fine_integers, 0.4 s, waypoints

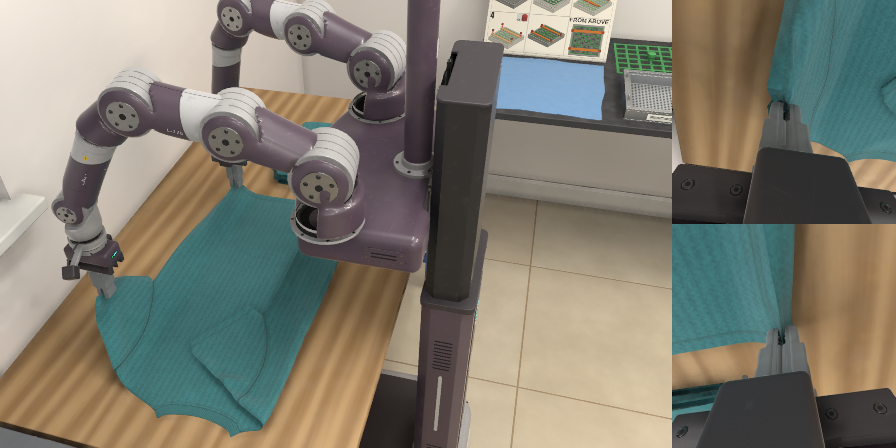R 465 -253 54, 1 0 -100, 100 -1 1, 5. L 526 254 139, 1 0 -100, -100 0 -1, 4. Base. Camera -224 1018 1090, 24 -73 -65, -96 -28 -4
46466,-25276,5358,22262,22131,113,468,52581,25398,13856,-22120,22201,-50,376,0,0,0

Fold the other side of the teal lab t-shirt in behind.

46064,-25276,5962,22271,22135,98,427,47931,25430,16360,-22181,22261,63,373,13,-1,0
